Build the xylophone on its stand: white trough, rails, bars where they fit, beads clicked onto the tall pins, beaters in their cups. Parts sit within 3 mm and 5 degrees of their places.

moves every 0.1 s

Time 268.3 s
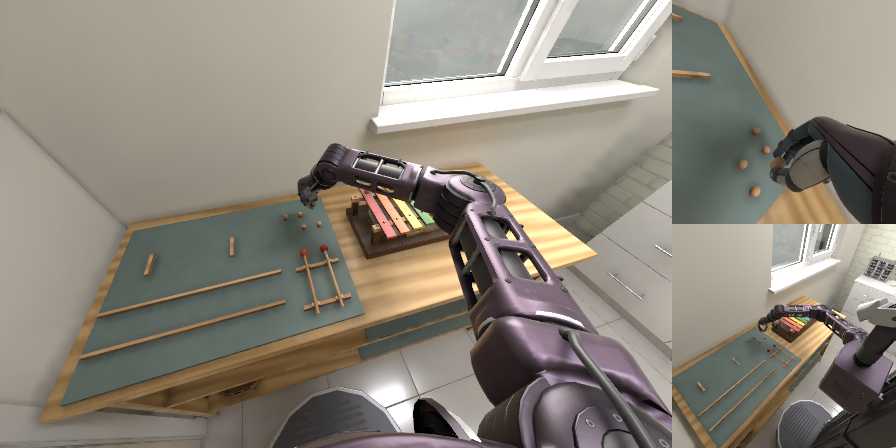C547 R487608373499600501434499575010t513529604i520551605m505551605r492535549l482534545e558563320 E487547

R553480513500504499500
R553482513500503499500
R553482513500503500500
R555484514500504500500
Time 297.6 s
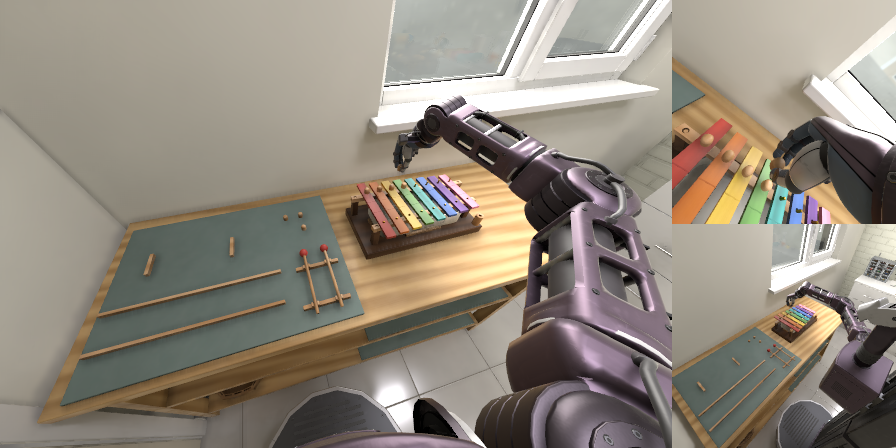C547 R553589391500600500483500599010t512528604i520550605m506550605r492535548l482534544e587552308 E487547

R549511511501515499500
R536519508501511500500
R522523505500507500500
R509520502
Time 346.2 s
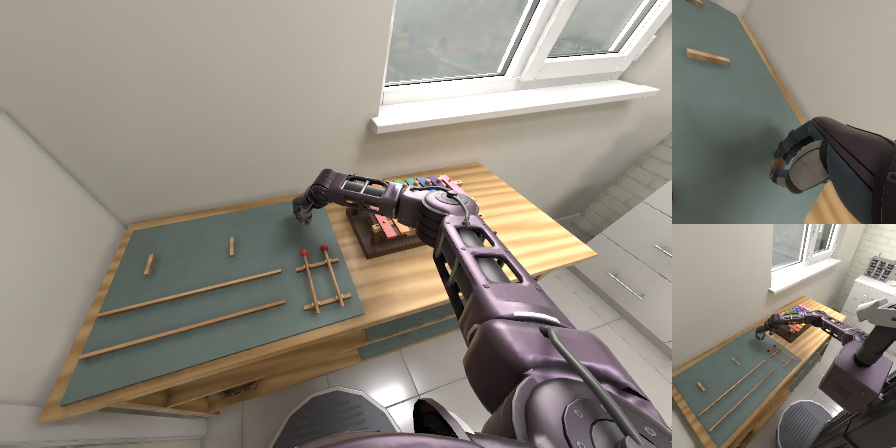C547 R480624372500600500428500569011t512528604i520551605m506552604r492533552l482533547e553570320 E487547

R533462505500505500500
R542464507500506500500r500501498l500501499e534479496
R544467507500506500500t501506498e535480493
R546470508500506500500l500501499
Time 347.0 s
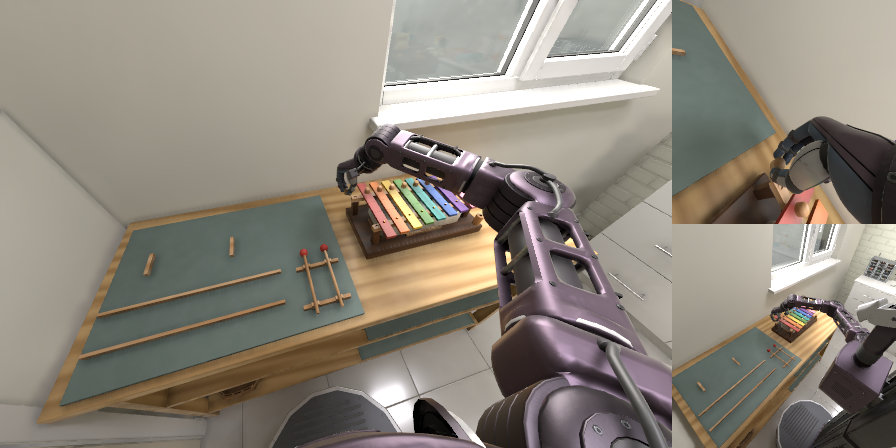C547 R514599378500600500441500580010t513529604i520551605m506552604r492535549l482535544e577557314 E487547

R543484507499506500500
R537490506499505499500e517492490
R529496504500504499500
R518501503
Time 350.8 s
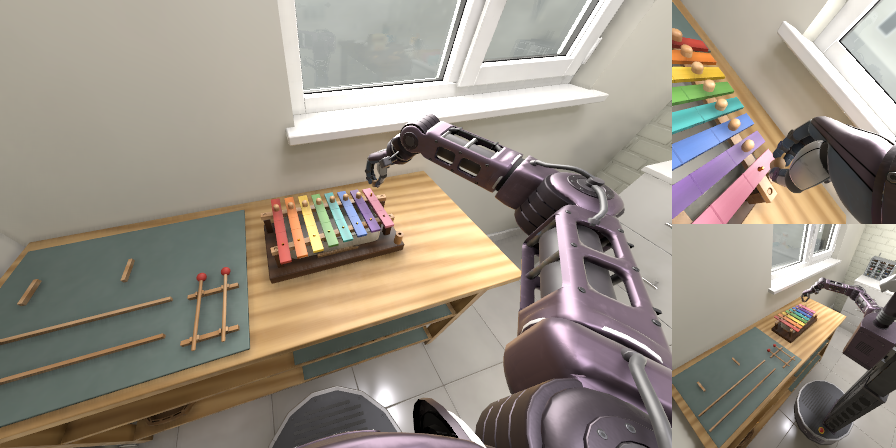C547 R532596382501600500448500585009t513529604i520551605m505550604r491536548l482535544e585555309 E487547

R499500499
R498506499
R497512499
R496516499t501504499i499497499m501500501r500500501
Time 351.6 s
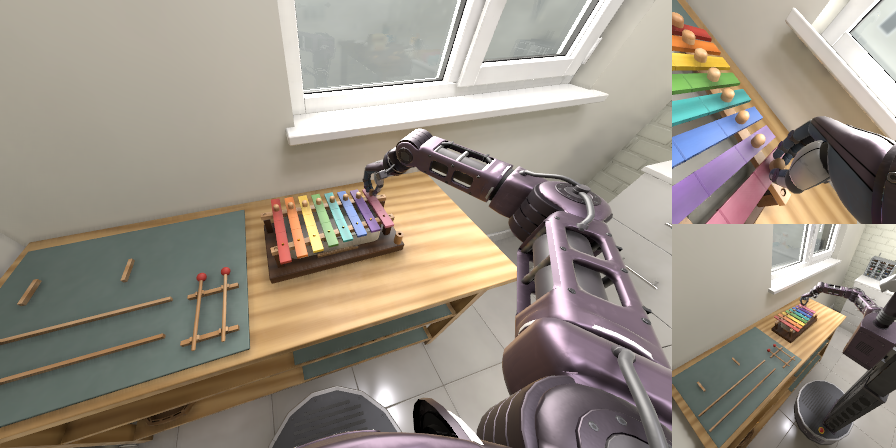C547 R530604382500600500448499585011t512527604i520550605m506551605r491535550l482534546e585559309 E487547

R499501499l500499502
Rt501505499i500497499m500499499
Rt500504499
Rt500503499i499498499
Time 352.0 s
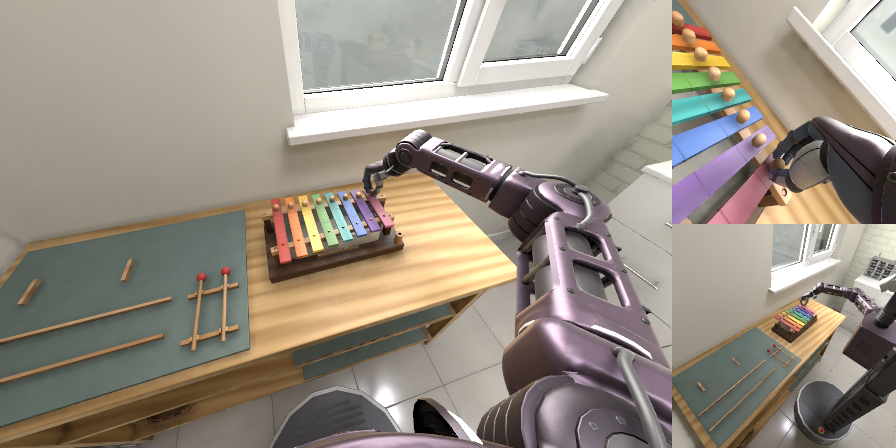C547 R530604382500600500448499585010t512527605i520550605m506551605r491534552l482533547e585559309 E487547

hold
Rt501502500
Rt500501500i500499500m499500500
R500500499t500501500i501500500m500500501
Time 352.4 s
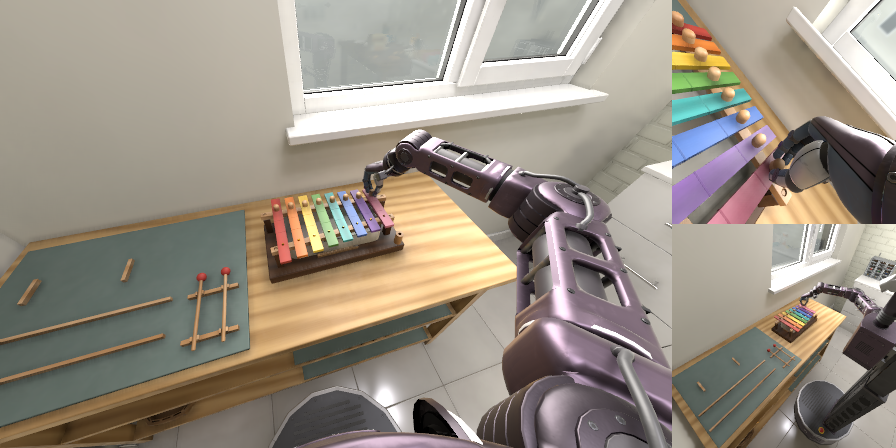C547 R530604382500600500448499585012t512527605i520551606m505551605r491534552l482533547e585559309 E487547

Rt500498500i500502500m500502500
Rt500497500i500503500m501504500
R500497498i500503500
R499492498i500503500m500501500
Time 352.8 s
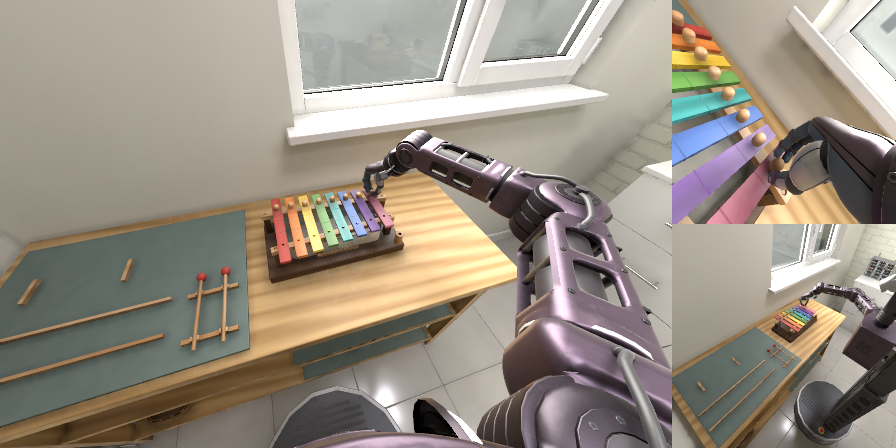C547 R531604382500600500448499585017t512524605i520554606m506555605r491534552l482533547e585559309 E487547

R499489499r500500502l500500501
R499489499m499500500
R499492499l500500501
Rm500501500r500500502l501500501
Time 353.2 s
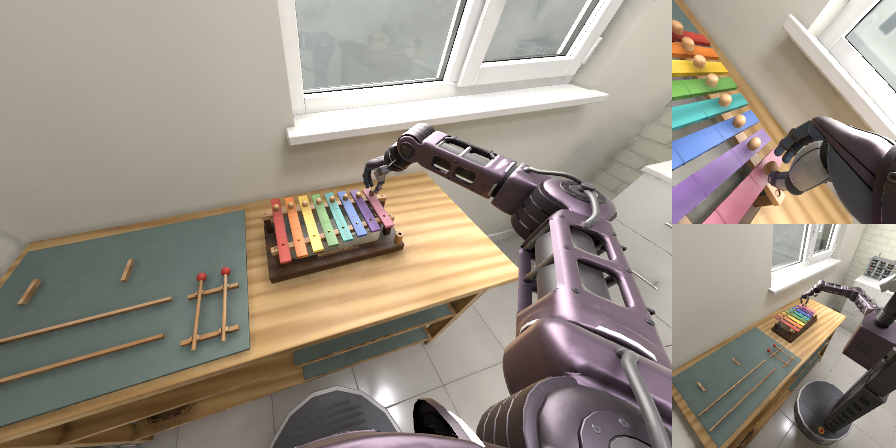C547 R531601382500600501448499585018t512524605i520555606m505555605r491534554l482533548e585558309 E487547

Rl501500501
hold
Rl500500501
Rt500506500i500494500m500496500
hold
Rt500506500i500494500m500495501
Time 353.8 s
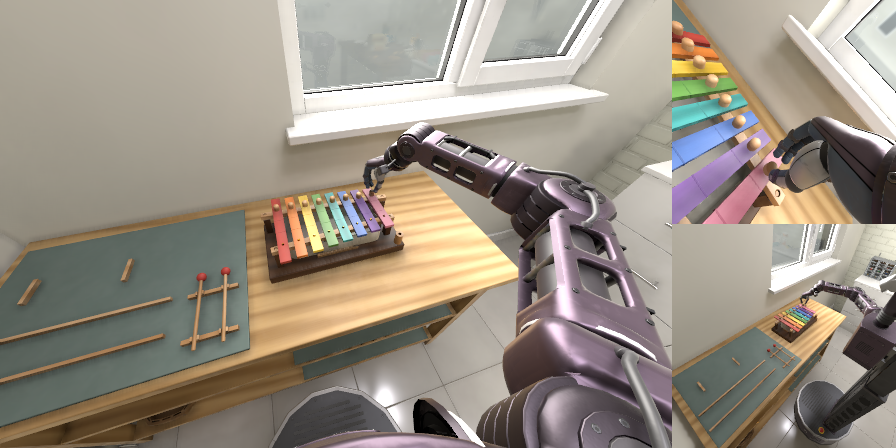C547 R531601382500600500448499585011t512528605i520551606m505552605r491534555l482533550e585558309 E487547

Rt500504499i500496499m500495500
Ri500498499m500499499
Rt501509497i499495498m500497498r500500499l500500499
Rt501500500i500501500m500499500r501500500l501500500
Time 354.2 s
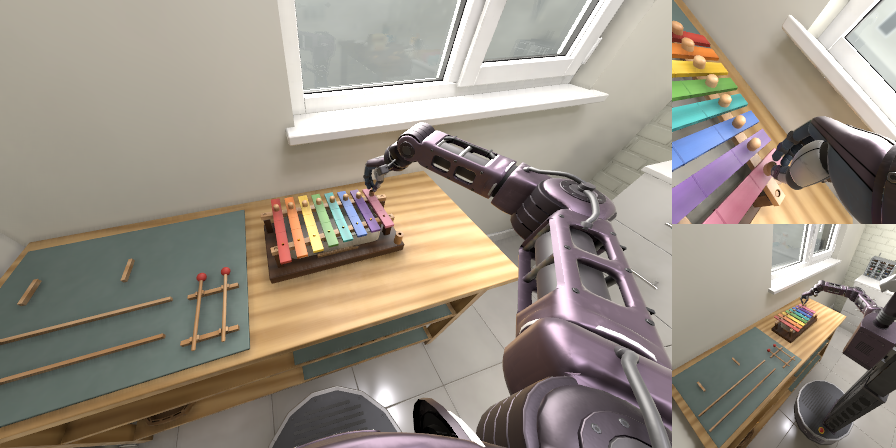C547 R531601382500600500448499585002t513533604i520547604m505549604r491534555l482533550e585558309 E487547

Rt501509497i499496499m500495499r500500499l500500499
Rt502518491i498492496m499490495r500500498l500500498
R500502499t504526485i497487494m499487492l500500498
R500504499t500492503i500503502m500503502r500500501l500500501
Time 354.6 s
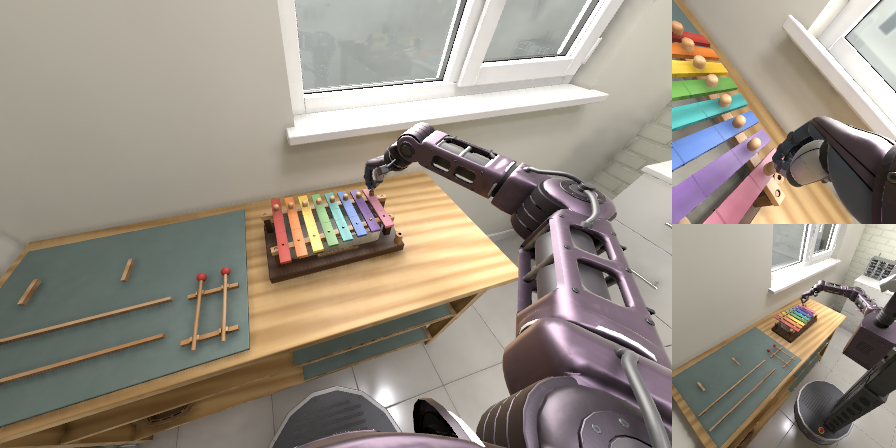C547 R531601382500600500448499585000t513541601i519544604m504543602r492534554l482533548e585558309 E487547

R500507499t500494503i500502501m501503502r500500501
R499508499r500500499l501500500
R499508499t499494502m501503502r500500501l500500501
R499510499t499493502i501500500
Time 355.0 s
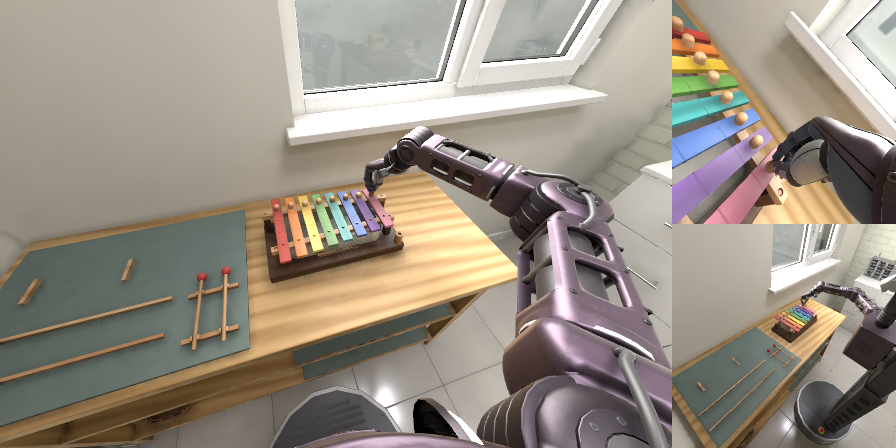C547 R531603382499600501448499585000t513536603i519546605m505544603r492534554l482533549e585559310 E487547

R499509499499500499500t499493502i501501501l500500501
R499509499t499493502m501504503
Rt499492502m501505503
Ri500499500m501507504
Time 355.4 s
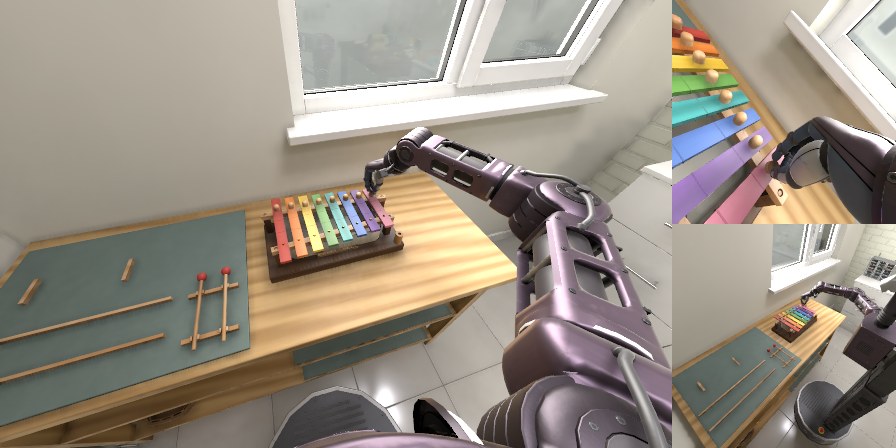C547 R531603382500600501448499585003t512530605i520548606m505543602r492534555l482533550e585559310 E487547

Rm501508505
Rt501500501m501509506
Rt501501500m501510506
R499505498t501492499i499509499m501521506
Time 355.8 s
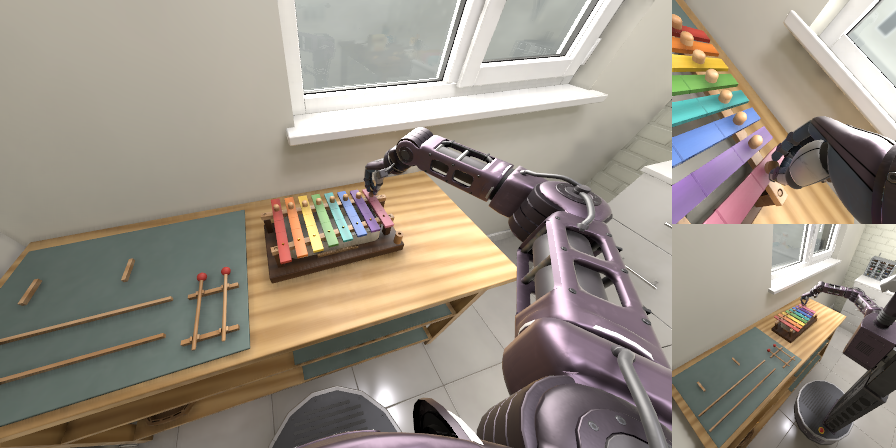C547 R531603382500600501448499585005t512528606i521547606m505543602r492534555l482533550e585559310 E487547

R499501498t501491499i499511499m500523506
R499498499t500494499m500525505
R498495500t500500499i500503500m500508501
R499496499t500502500m500494498
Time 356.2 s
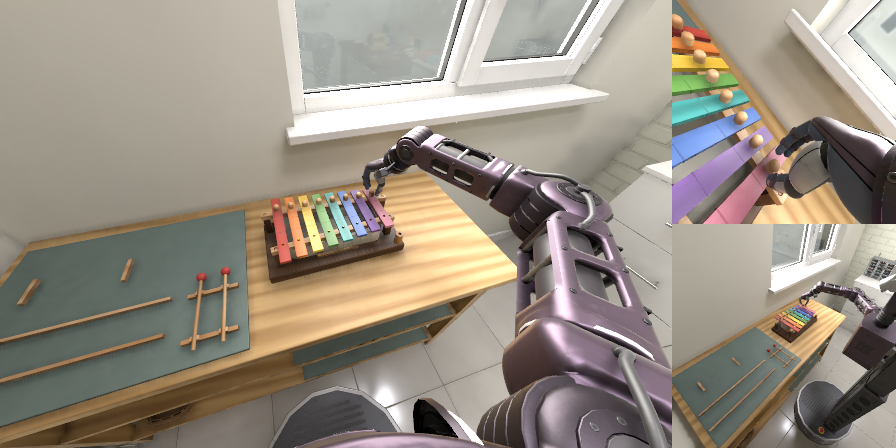C547 R531602382500600500448500585028t513521604i520557605m505566608r492534555l482533550e585558309 E487547

R499502498t500502500i500498501m500490498
R499506499m500493498
R499507499i500499500
R499505499
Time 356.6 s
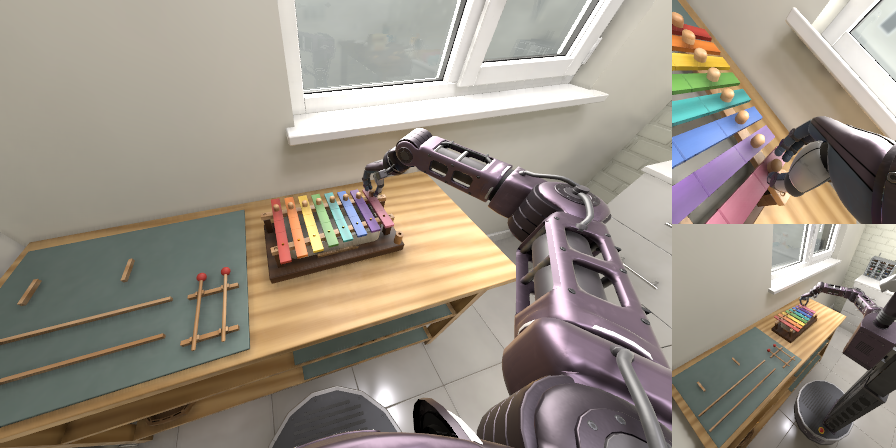C547 R531604382500600500448500585021t513523605i520556606m505556605r492534555l482533550e584559309 E487547

Rm500499500
hold
hold
Rt500505500i500495500m500495500
Rm500495500
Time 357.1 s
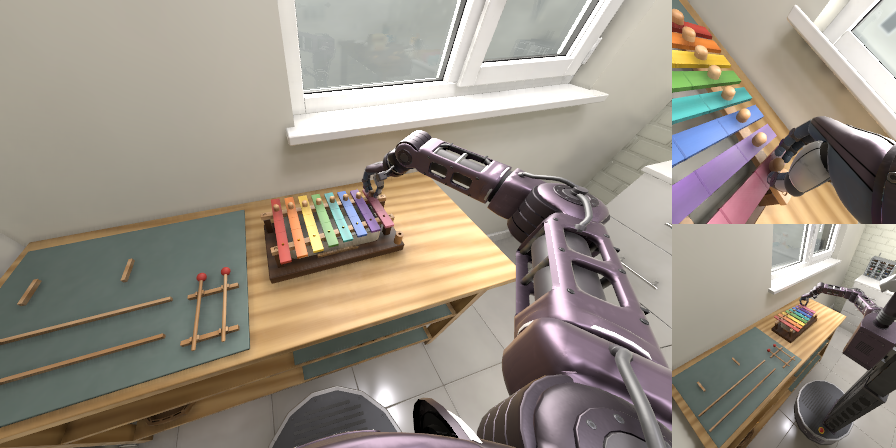C547 R531605382500600500448500585018t513524605i520555605m505555605r492534555l482533550e585560309 E487547

Rt500505500i500495500m500495500
Rt500503499i500499499m500498499
Rt500507498i499497499m500497498r500500498l500500499
Rt501508497l501500498
Ri499496499m500496499r500500497
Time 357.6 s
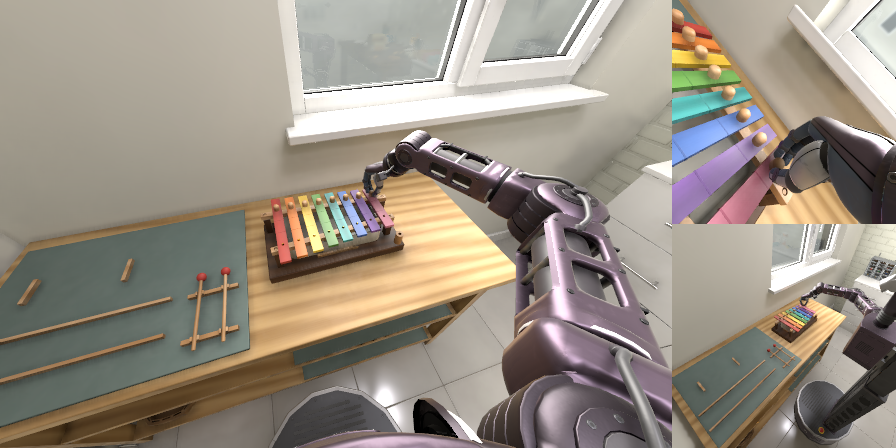C547 R531605382500600500448500585010t513528604i519551605m505551605r492534554l482533549e584560309 E487547

Rl501500498
Ri500495499r500500498l500500498
Rt500507498r500500498l500500498
R500498499t500508498r500500498l500500498
R500496499r500500498
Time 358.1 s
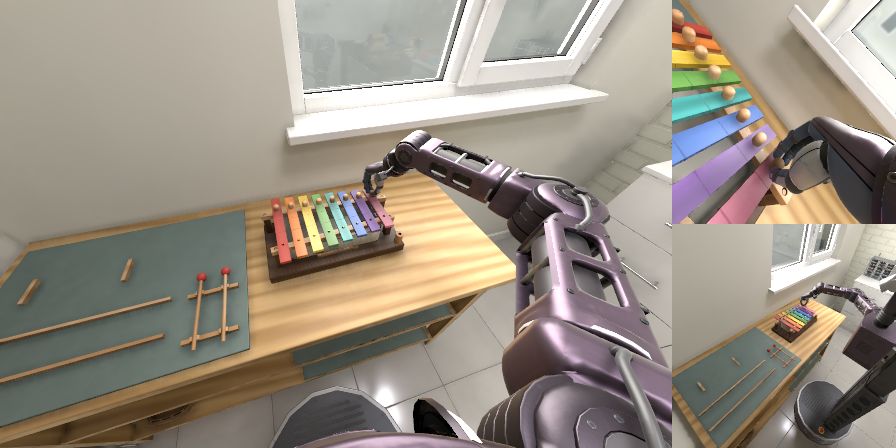C547 R531605382500600500448500585010t513528604i520551605m506550605r492534551l482533546e585560309 E487547

R499495499t500509497i499495498m499496498r500500498l500501498
R499496499t501510497m499495498r500500498
Rr500501498
Rl500501499
Ri499494498
Rt501511497r500501499l500501499
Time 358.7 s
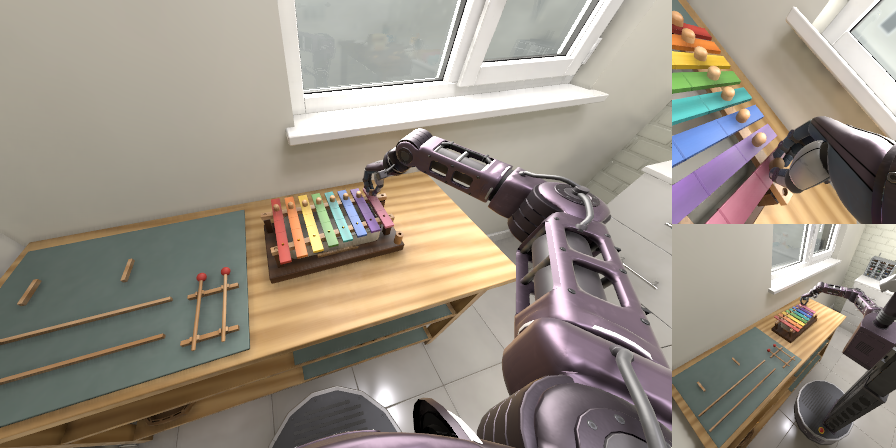C547 R531604382500600500448500585009t513528604i520550605m505549605r492535548l482535543e585559309 E487547

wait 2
R499501499t500505498i499497499m500498499
R499502499t500500499i500499500m500499500
Rt500498500i500502500m500502500
R499499498t500496500i500504500m500504500
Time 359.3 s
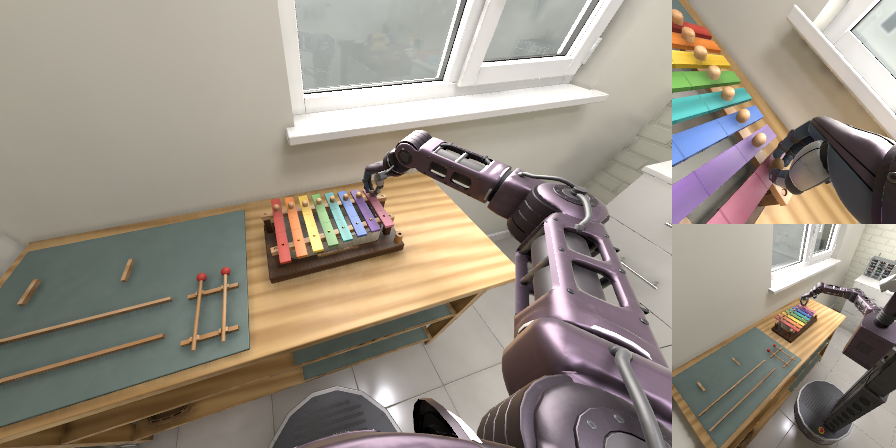C547 R531605382500600500448500585011t513527604i520551605m505550605r492535547l482535543e584560309 E487547

R499492498t500496500i500505500m500505500
R497486497500499500500t500497500
R488481491500495500500m500503500r500499502l500500501e501489500
R476481482500491500500r500499503l500500503
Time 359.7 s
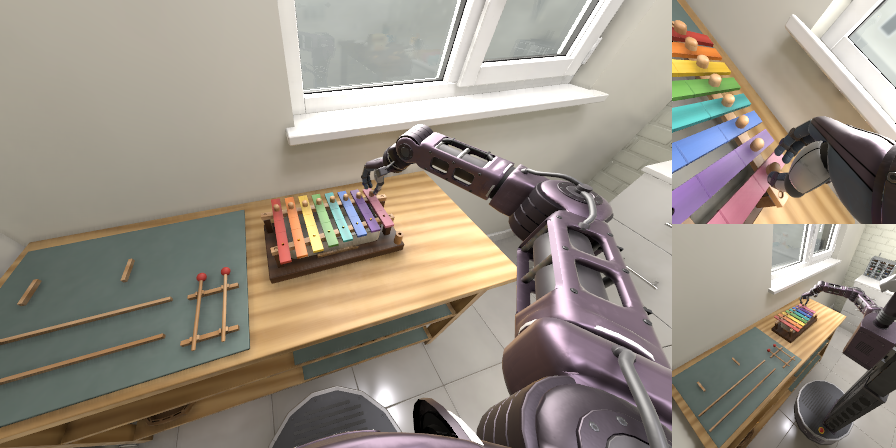C547 R529601381500600500446500584020t513523604i520556605m505555605r492535548l482535543e584558309 E487547

R463485473500486500500t500499500l500499503
R454491467500482500500r500499505l501498504
R450496464500480500500l500499503
R449499463500480500500
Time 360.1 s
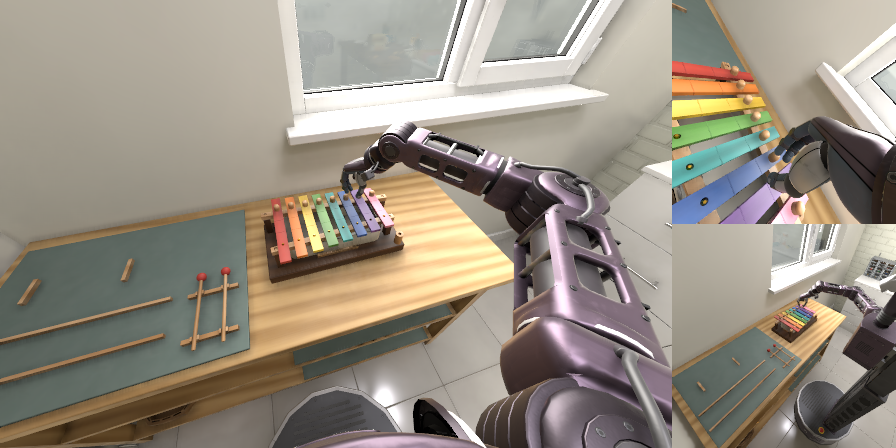C547 R513596369500600501429500570021t513522604i520556605m505556605r492533553l482533548e582556311 E487547

R450501463500480500500m501501500r500500502l500500501
R449502463500480500500l501499502e479502511
R449503463499480500500e477501511
R449504463499480500500l500500501e473500512
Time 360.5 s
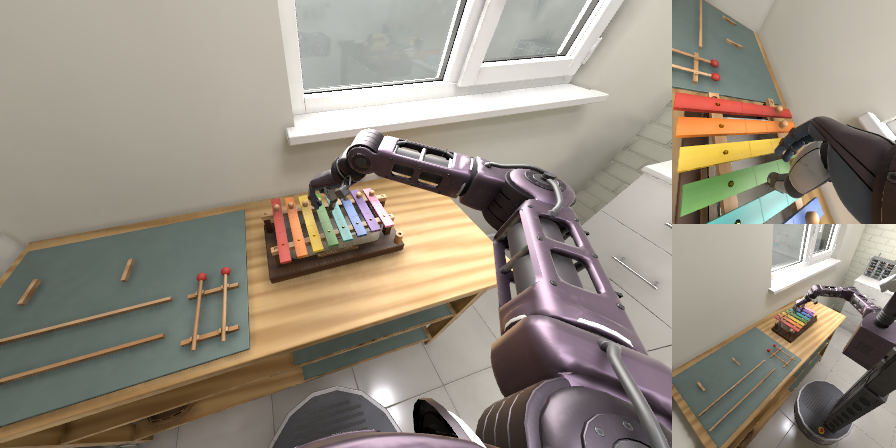C547 R494597355500600501413500549022t513522604i520556605m506557605r492533555l482533550e574557315 E487547

R450506463500480500500
R450507463500480501500
R450508464500481501500
R450509464500481500500
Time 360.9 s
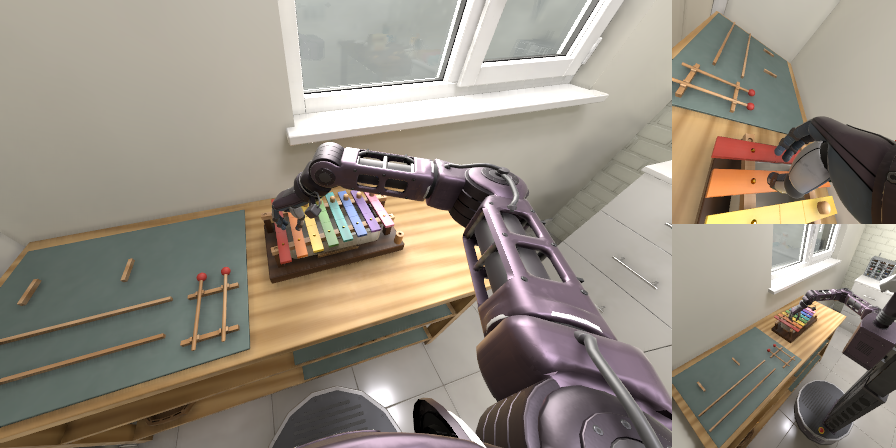C547 R474600341500600500403500524022t513522604i520556605m506557605r492533555l482533550e561559320 E487547

R450510464500481500500
R451512464500480500500
R451515464500480501500e455509502
R452516465500481501500
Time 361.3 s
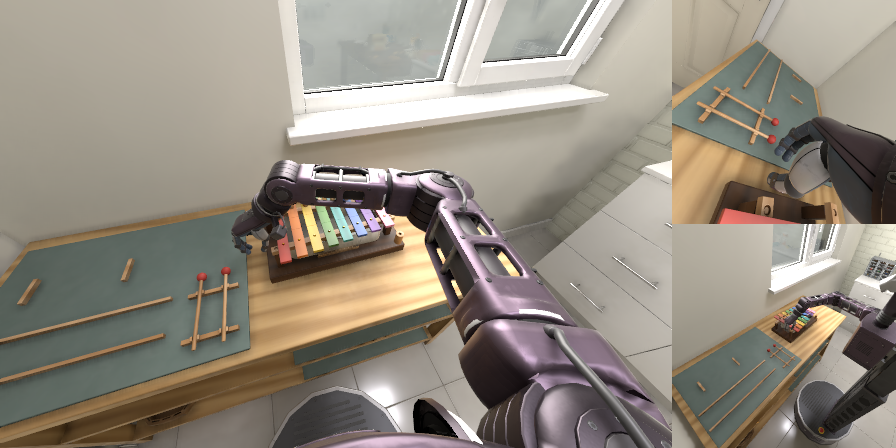C547 R455605327500600500400500497022t513522604i520556605m506557605r492533555l482533550e544563322 E487547

R454519466500482500500
R459521469500484500500
R468522476500488500500
R477522483500491501500
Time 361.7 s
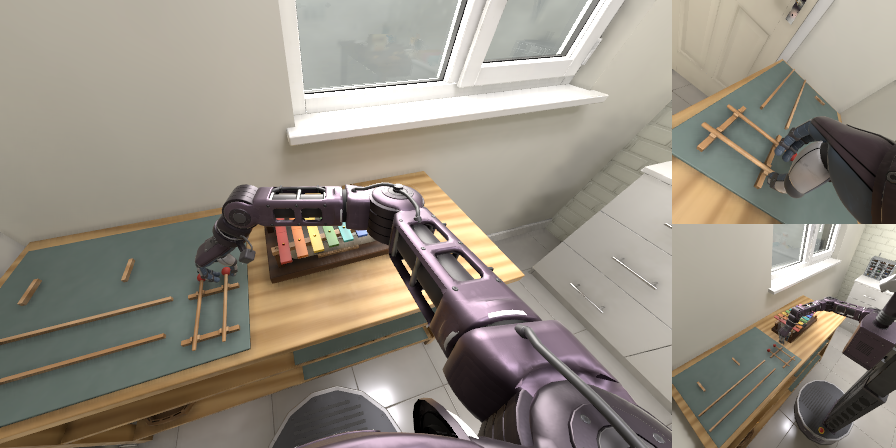C547 R439613316500600500403500475022t513522604i520556605m506557605r492533555l482533550e527568319 E487547

R487518490500495501500
R494513494
R498506498
R499502499501500500500
